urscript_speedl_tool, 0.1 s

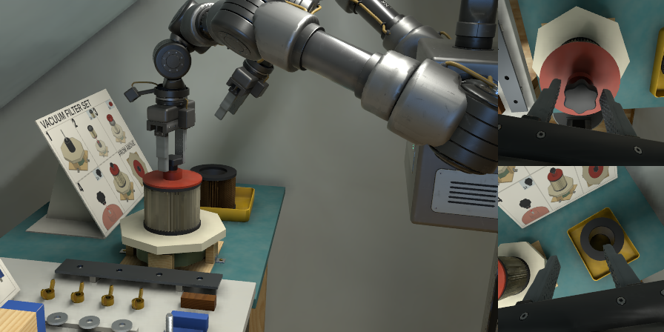R -41 300 1418, -50 84 22, 40 0 92, 60. L -145 361 1195, 0 100 1, 42 0 91, 54. Base. Camera 575, 1 29 96, 100 -4 0

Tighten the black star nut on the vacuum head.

speedl(in_tool([0.000, 0.000, 0.000, 0.00, 0.00, 0.00]), a=5) # right
rq_move(115) # right
speedl(in_tool([-0.004, -0.001, -0.001, -0.01, 0.00, -0.15]), a=5) # left
rq_move(129) # left
set_base([0.000, 0.000, 0.00])
